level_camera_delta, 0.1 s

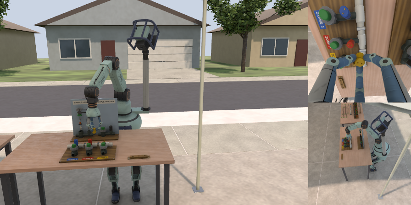R -406 535 1512, -1 100 0, 49 0 87, 20, tips 0 -18 146, 16 10 146, -15 9 146. Base. Camera 685, 0 23 97, 100 1 0

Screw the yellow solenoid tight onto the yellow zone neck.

R547505484500491500485t500508496i490493495m508495496 B500500500
